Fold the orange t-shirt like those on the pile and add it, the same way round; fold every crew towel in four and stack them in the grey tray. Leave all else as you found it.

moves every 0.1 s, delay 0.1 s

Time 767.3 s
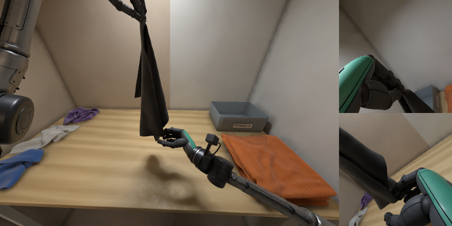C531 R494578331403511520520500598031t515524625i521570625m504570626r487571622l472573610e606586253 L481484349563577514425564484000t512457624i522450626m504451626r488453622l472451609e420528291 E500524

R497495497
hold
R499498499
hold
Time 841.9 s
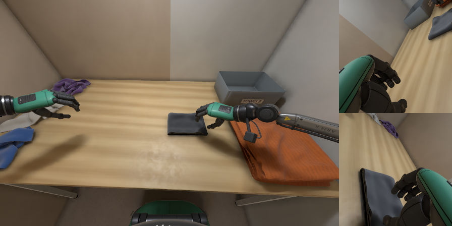C547 R537600327475595519417469547042t515518625i521575626m504576625r487576621l472578609e626541250 L404583326525590535425541448030t515476624i521431625m504431625r487430622l472428609e373526220 E500540

R475497512495490487500 L516489512498490499500
R475498511495490487500 L516490512497491499500
R474498511495490486500 L516490512497491498500
R474499510496490485500 L517490512497491498500
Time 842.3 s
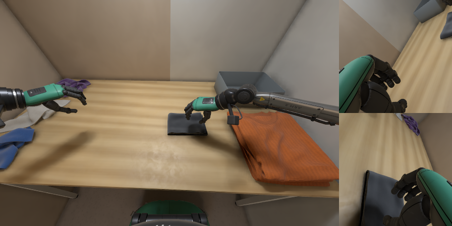C547 R528599332492599509407489535042t515518625i521575626m504576625r487576621l472578609e618541267 L411579331522591534433540437030t515476624i521431625m504431625r487430622l472428609e373525221 E500540

R473501510496491485500 L516490512498490499500
R473505509497492485500 L516489512498491499500
R472508509498492485500 L517489512498491499500
R472511508498491485500 L517489512497491498500
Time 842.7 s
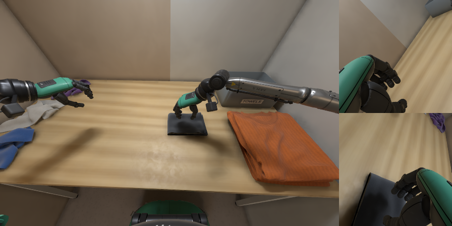C547 R518600336512599503403511523042t515518625i521575626m504576625r487576621l472578609e604539283 L417575336519592533443538427030t515476624i521431625m504431625r487430622l472428609e373524224 E500540

R472514508498491485500 L517490511497491498500
R474516507498492486500 L515491511498491499500
R476515507499493487500e455497519 L513491510498491499500
R480513505499494489500 L511493508498493499500
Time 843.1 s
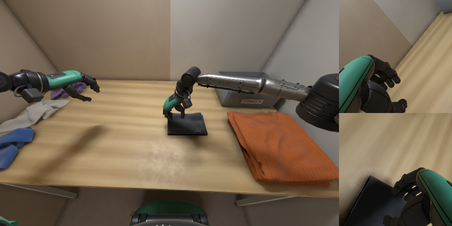C547 R508606339533594503406532510042t515518625i521575626m504576625r487576621l472578609e585539294 L424572341516593532453535419030t515476624i521431625m504431625r487430622l472428609e373527229 E500540

R484509503499496492500 L509494507499495499500
R489507502499497495500 L506496504500496500500
R494505501500498497500 L504496502
R498502500 L502498501500499500500
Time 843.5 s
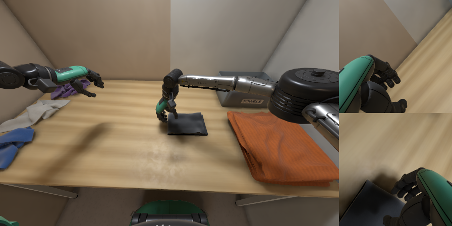C547 R502610341544590503410544504042t515518625i521575626m504576625r487576621l473578609e572539298 L427569344514594531460534415030t515476624i521431625m504431625r487430622l472428609e373533233 E500540

hold
hold
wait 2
L500500499
L501501499
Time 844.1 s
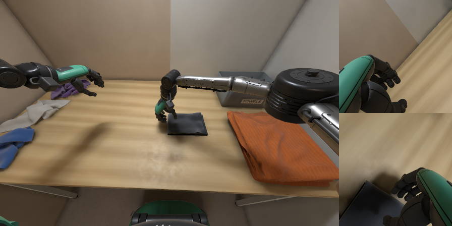C547 R501610341545589504411545503042t515518625i521575626m504576625r487576621l472578609e570539299 L428569344514594531461534415030t515476624i521431625m504431625r487430622l472428609e373534233 E500540

hold
hold
hold
R500504500
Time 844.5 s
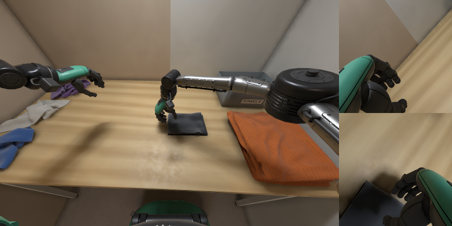C547 R501610341545589504411545503042t515518625i521575626m504576625r487576621l472578609e570539299 L428569344514594531461534415030t515476624i521431625m504431625r487430622l472428609e373534233 E500540

R500509500
R499514500
R499515500
R499514499
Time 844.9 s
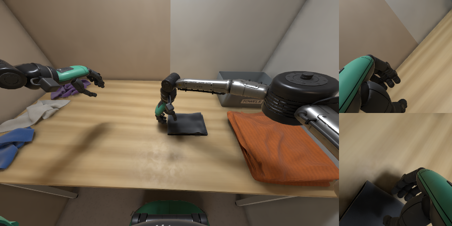C547 R501615341545589504411545503042t515518625i521575626m504576625r487576621l472578609e570540299 L428569344514594531461534415030t515476624i521431625m504431625r487430622l472428609e373534233 E500540

R500512499
hold
R500502500
hold
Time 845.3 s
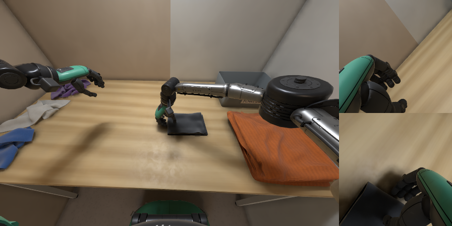C547 R500618341545589504411545503041t515518625i521574625m504576625r487576621l472578609e569543299 L428569344514594531461534415030t515476624i521431625m504431625r487430622l472428609e373534233 E500540

Ri501502500
Rt500505500i501497500m500497500r500497500l500496500
R502501500t500507500i500495500m500495500r500495500l500494500
R503502500m500495500l500494500
R503501500t500505500i500495500m500495500r500495500l500494500
R502501500t500504500i500495500m500495500r500495500l500495500
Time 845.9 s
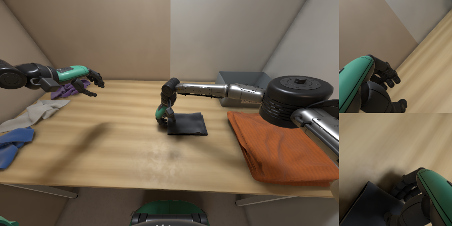C547 R501619341545589504411545503031t515524625i521569625m504571625r487572621l472572609e569543298 L428569344514594531461534415030t515476624i521431625m504431625r487430622l472428609e373534233 E500540

R502501500t500504500i500495500m500495500r500495500l500495500
R502501500t500505500i500495500m500495500r500495500l500495500
R503501499t500505500i500495500m500495500r500495500l500495500
Rt500506500i500494500m500495500r500495500l500495500
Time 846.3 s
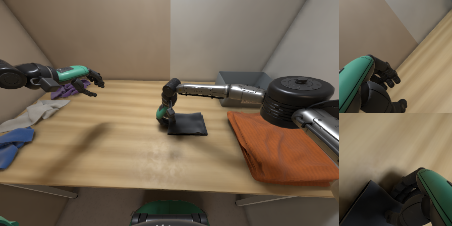C547 R502619341545589504411545503022t515528625i521564626m504566625r487566621l472566609e570543298 L428569344514594531461534415030t515476624i521431625m504431625r487430622l472428609e373534233 E500540

R503501500t500507500i500493500m500494500r500495500l500495500
R503501500t500508499i500493499m500494499r500495500l500495500
R503502500t500504499i500491499m500493499r500495500l500495500
R503502500i500493499m500493499r500495500l500495500
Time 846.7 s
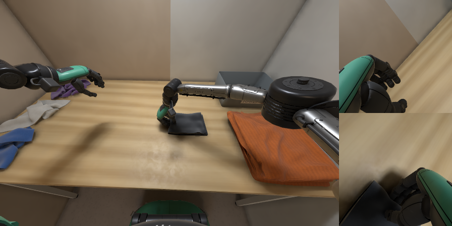C547 R503619341545589504411545503017t515529626i521561627m504562626r487560622l472561609e571543298 L428569344514594531461534415030t515476624i521431625m504431625r487430622l472428609e373534233 E500540

R503502500i500496498m500493499r500495500l500495500
R503502500i500498499m500493499r500495500l500495500
R503502500m500493499r500495500l501495500
R503502500m500492499r500495500l501495500
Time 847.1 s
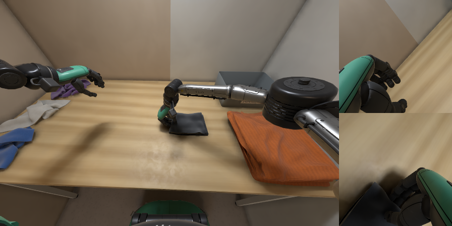C547 R504620341545589504411545503016t514526626i522558626m504557627r487553622l472553609e571543298 L428569344514594531461534415030t515476624i521431625m504431625r487430622l472428609e373534233 E500540

Rt501515496i499494498m501495497l500499500
Rt503533489i499485494m501491495l500499500
Rt506547478i498477489m502487492r500498500
Rt506547475i498476488m501485492
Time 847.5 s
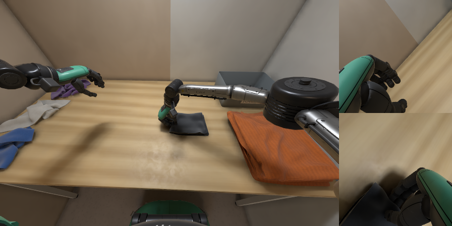C547 R504620341545589504411545503010t515530625i521556626m504555627r487549622l472550609e572543298 L428569344514594531461534415030t515476624i521431625m504431625r487430622l472428609e373534234 E500540

R500501499
Ri498477489
Rt503542476i498476488m504487493
hold
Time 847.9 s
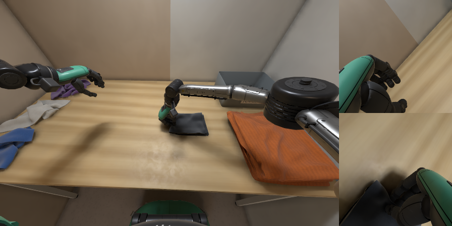C547 R504620341545589504411545503002t518536624i521554625m501552625r487548622l472549609e572543298 L428569344514594531461534415030t515476624i521431625m504431625r487430622l472428609e373534234 E500540

Ri498475488m504486493
hold
Rr500499499
R500500499t503543475m502485492
R501497499500500501500
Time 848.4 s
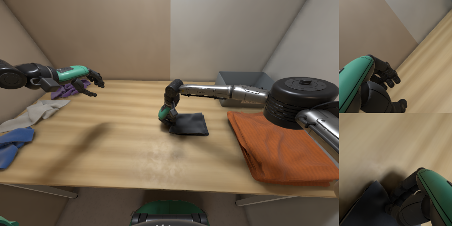C547 R504620341545589504411545503002t519536624i522553626m504552626r487548622l472549609e572543298 L428569344514594531461534415030t515476624i521431625m504431625r487430622l472428609e373534233 E500540

R501492499500500502500
R502486500500500502500t503544475i497475487
R503482500500500503500
R504480500500500503500
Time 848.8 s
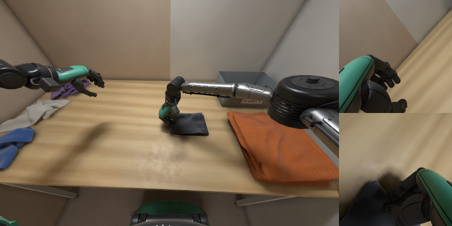C547 R505616341543590504410543503001t519536624i521553626m501552626r487547621l472549609e574542298 L428569344514594531461534415030t515476624i521431625m504431625r487430622l472428609e373534233 E500540

R505479500500500504500
R506479500500500504500m504485492
R507480500499500504500i497474487
R508480500499500503500
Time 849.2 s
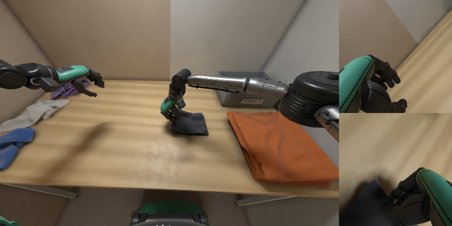C547 R507608341538592505408538503001t519537624i521554626m502552626r487547621l472549609e579539296 L428569344514594531461534415030t515476624i521431625m504431625r487430622l472428609e373534233 E500540

R510481500499500503500
R510481500499500504500
R510483501499500504500
R509485500
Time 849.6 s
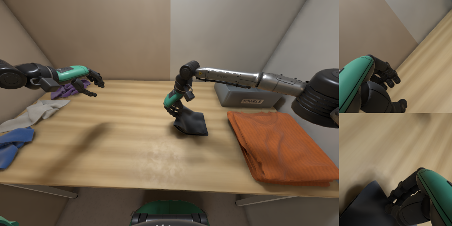C547 R510600341533594503406533502001t519537624i522554626m503553627r487547621l472549609e584537295 L428569344514594531461534415030t515476624i521431625m504431625r487430622l472428609e373534233 E500540

R506489500500500501500
R504493500500500501500
hold
hold
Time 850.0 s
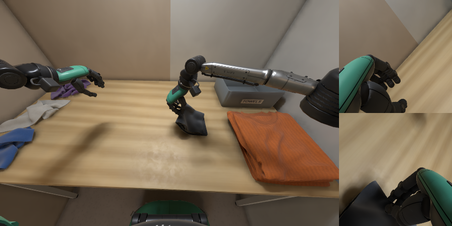C547 R513597341531595503405531502001t519537624i522554626m503553627r487547621l472549609e588536293 L428569344514594531461534415030t515476624i521431625m504431625r487430622l472428609e373534233 E500540

hold
hold
hold
hold
hold
hold
hold
hold
hold
hold
hold
hold
hold
Rm502483491
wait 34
R501498500
R503495500500500501500
R506491500
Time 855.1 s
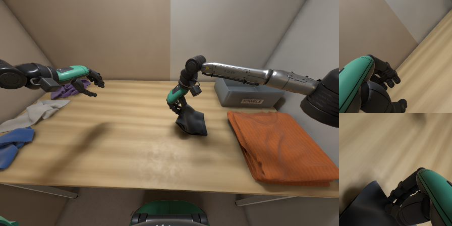C547 R513597341531595503405531502001t519537624i522554626m504553627r487547621l472549609e588536293 L428569344514594531461534415030t515476624i521431625m504431625r487430622l472428609e373534233 E500540

R508488500499500502500
R510485501499500502500
R511483501498500502500
R512481502498500503500
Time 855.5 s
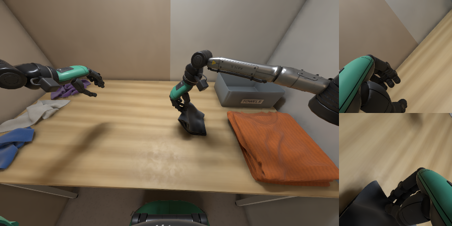C547 R516591341528596502404528501001t519537624i522554626m504553627r487547621l472549609e591535292 L428569344514594531461534415030t515476624i521431625m504431625r487430622l472428609e373534233 E500540

R512480502
R513480502499500502500
R512480501499499502500
R512481501499498502500
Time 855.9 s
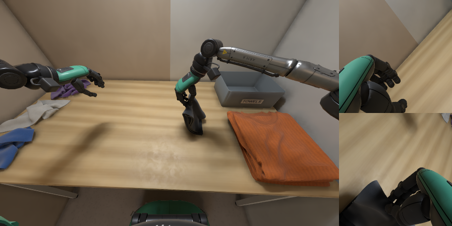C547 R521583342525597500403525501001t519537624i522554626m504553627r487547621l472549609e594533290 L428569344514594531461534415030t515476624i521431625m504431625r487430622l472428609e373534233 E500540

R512481502500498502500
R512481503500497502500
R511481503500497501500
R510483502500497501500
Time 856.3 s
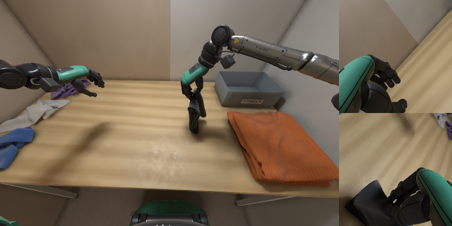C547 R526576343522598501402522497001t519537624i522554626m504553627r487547621l472549609e597531288 L428569344514594531461534415030t515476624i521431625m504431625r487430622l472428609e373534233 E500540

R508486502500498501500
R506490501
R503494501
R502497501
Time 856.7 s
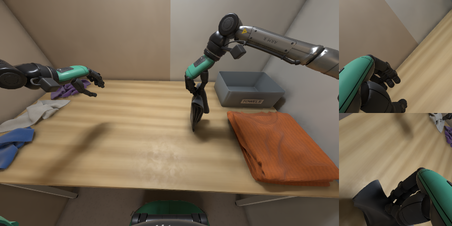C547 R529571344521598501402521495001t520537624i522554626m504553627r487547621l472549609e598529287 L428569344514594531461534415030t515476624i521431625m504431625r487430622l472428609e373534233 E500540

R500499500500499500500
hold
hold
hold
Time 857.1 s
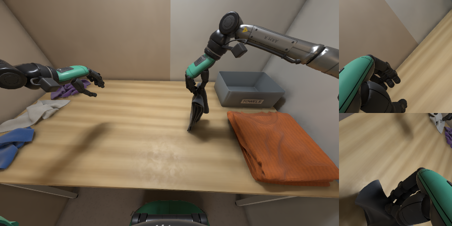C547 R529570344521598502402521494001t520537624i522554626m504553627r487547621l472549609e598529287 L428569344514594531461534415030t515476624i521431625m504431625r487430622l472428609e373534233 E500540

hold
hold
hold
hold
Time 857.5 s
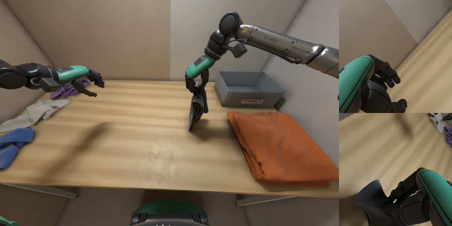C547 R529570344521598502402521494001t520537624i522554626m504553627r487547621l472549609e598529287 L428569344514594531461534415030t515476624i521431625m504431625r487430622l472428609e373534233 E500540

hold
hold
hold
hold
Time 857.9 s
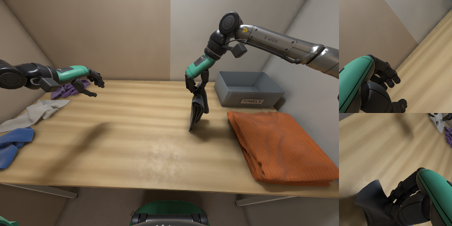C547 R529570344521598502402521494001t520537624i522554626m504553627r487547621l472549609e598529287 L428569344514594531461534415030t515476624i521431625m504431625r487430622l472428609e373534233 E500540

hold
hold
hold
hold
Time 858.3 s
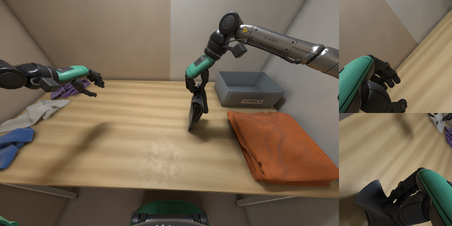C547 R529570344521598502402521494001t520537624i522554626m504553627r487547621l472549609e598529287 L428569344514594531461534415030t515476624i521431625m504431625r487430622l472428609e373534233 E500540

hold
hold
hold
hold
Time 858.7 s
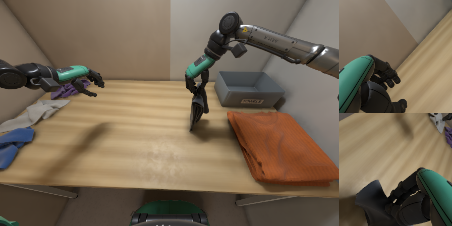C547 R529570344521598502402521494001t520537624i522554626m504553627r487547621l472549609e598529287 L428569344514594531461534415030t515476624i521431625m504431625r487430622l472428609e373534233 E500540

hold
hold
hold
hold
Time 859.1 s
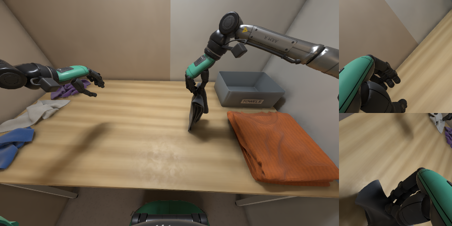C547 R529570344521598502402521494001t520537624i522554626m504553627r487547621l472549609e598529287 L428569344514594531461534415030t515476624i521431625m504431625r487430622l472428609e373534233 E500540

hold
hold
hold
hold
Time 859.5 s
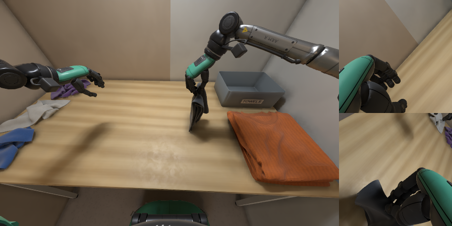C547 R529570344521598502402521494001t520537624i522554626m504553627r487547621l472549609e598529287 L428569344514594531461534415030t515476624i521431625m504431625r487430622l472428609e373534233 E500540

hold
hold
hold
hold
hold
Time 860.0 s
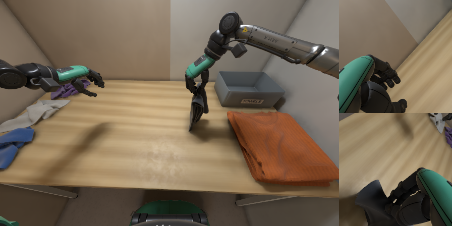C547 R529570344521598502402521494001t519537624i522554626m504553627r487547621l472549609e598529287 L428569344514594531461534415030t515476624i521431625m504431625r487430622l472428609e373534233 E500540

hold
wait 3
B500497504
B500488516
B500476533
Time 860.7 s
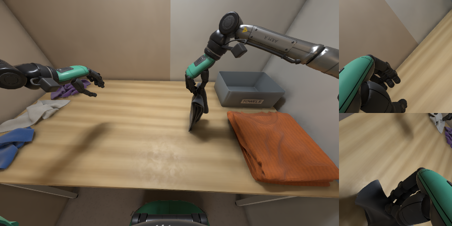C547 R529570344521598502402521494001t519537624i522554626m504553627r487547621l472549609e598529287 L428569344514594531461534415030t515476624i521431625m504431625r487430622l472428609e373534233 E500540

B501464550
B502456561
B502450568
B502450570
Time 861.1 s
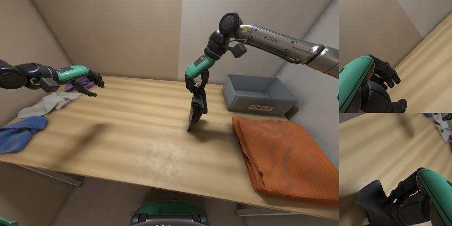C547 R529570344521598502402521494001t520537624i522554626m504553627r487547621l472549609e598529288 L428569344514594531461534415030t515476624i521431625m504431625r487430622l472428609e373534234 E500540

B502453566
B502460556
B501470542
B501483524
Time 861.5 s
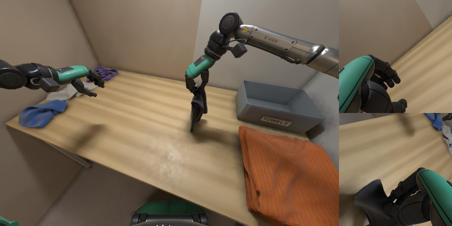C547 R529570344521598502402521494001t520538624i522554626m504552627r487547621l472549609e598529289 L428569344514594531461534415030t515476624i521431625m504431625r487430622l472428609e374534231 E500540

R498499500
hold
hold
hold
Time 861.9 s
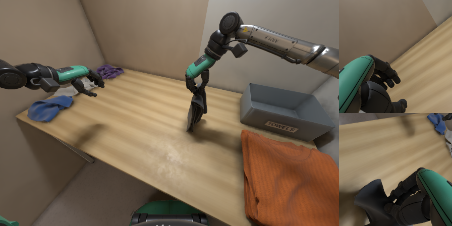C547 R529570344521598501402521494001t521538624i522554626m504552627r487547621l472549609e598529287 L428569344514594531461534415030t515476624i521431625m504431625r487430622l472428609e373534233 E500540

hold
hold
hold
hold
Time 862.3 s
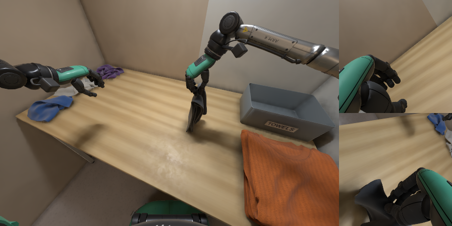C547 R529570344521598502402521494001t521538624i522554626m504552627r487547621l472549609e597529287 L428569344514594531461534415030t515476624i521431625m504431625r487430622l472428609e373534233 E500540

hold
hold
hold
hold
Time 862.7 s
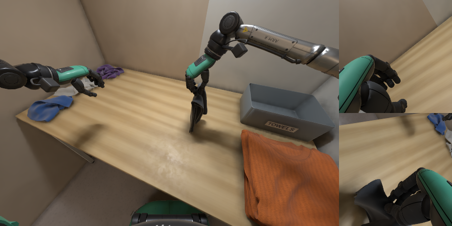C547 R529570344521598502402521494001t521538624i522554626m504552627r487547621l472549609e598529287 L428569344514594531461534415030t515476624i521431625m504431625r487430622l472428609e373534233 E500540

hold
E492499
E469497
E435493
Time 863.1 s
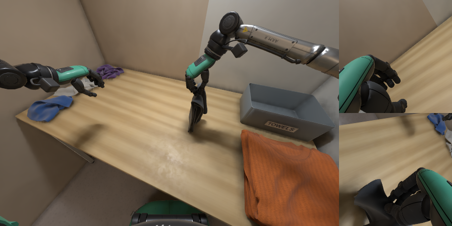C547 R529570344521598502402521494001t521538624i522554626m504552627r487547621l472549609e598529287 L428569344514594531461534415030t515476624i521431625m504431625r487430622l472428609e373534233 E500540

E401490
E379487
E374487
E389488
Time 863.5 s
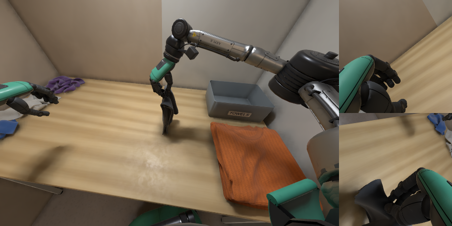C545 R490571346519598508410521462001t521538624i522554626m504552627r487547621l472549609e573530315 L394570314503594534491534407030t515476624i521431625m504431625r487430622l472428609e378535191 E481538

E420491
hold
hold
hold
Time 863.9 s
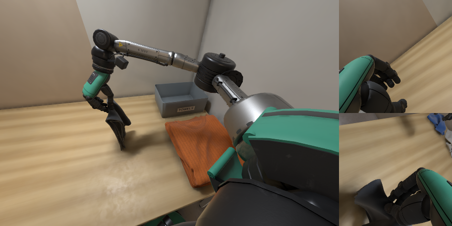C541 R446573333515598515431521431001t521538624i522554626m504552627r487547621l472549609e535531335 L370571266490594533527534410030t515476624i521431625m504431625r487430622l472428609e402536146 E458536

hold
hold
hold
hold
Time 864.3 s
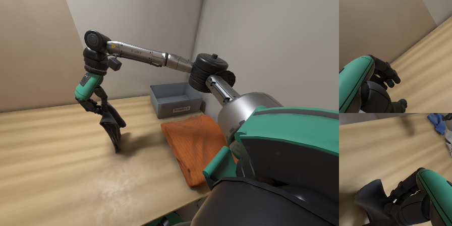C540 R443573331514598515432521429001t521538624i522554626m504552627r487547621l472549609e532531336 L369571263489594533529534411030t515476624i521431625m504431625r487430622l472428609e404536144 E457535

hold
R501499500500499500500
hold
R502499501501498500500
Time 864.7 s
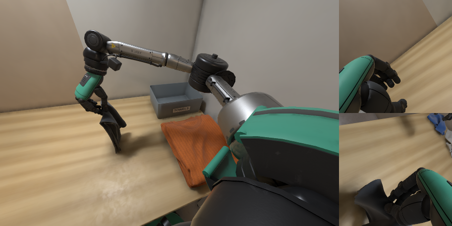C540 R443573331514598515433521429001t521538624i522554626m504552627r487547621l472549609e532531336 L369571263489594533529534411030t515476624i521431625m504431625r487430622l472428609e404536144 E457535

R502498501501497500500
R503498502501496500500
R503498502501496499500
R504498502501495499500
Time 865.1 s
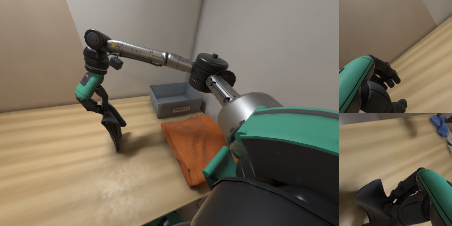C540 R444572332514598517436522427001t521538624i522554626m504552627r487547621l472549609e532531336 L369571263489594533529534411030t515476624i521431625m504431625r487430622l472428609e404536144 E457535

R505497502501494499500
R505497502501494500500
R506496503501493499500
R506496503501492499500
